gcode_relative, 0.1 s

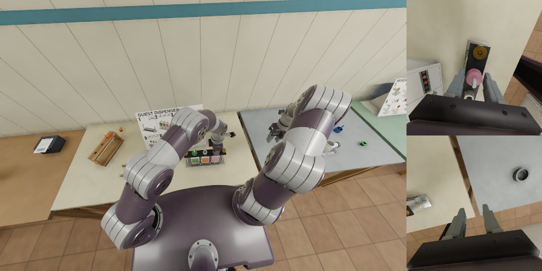R 368 -455 1068, 0 1 -100, -10 -99 -1, 38. L 389 -138 983, 0 0 -100, -100 2 0, 42. Base. Camera 14 -13 1710, 56 -8 -82, -14 -99 0

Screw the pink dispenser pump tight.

T2 G91 G1 X-0.9 Y-0.7 Z-0.9 A0.0 B0.0 C12.2 S41.8
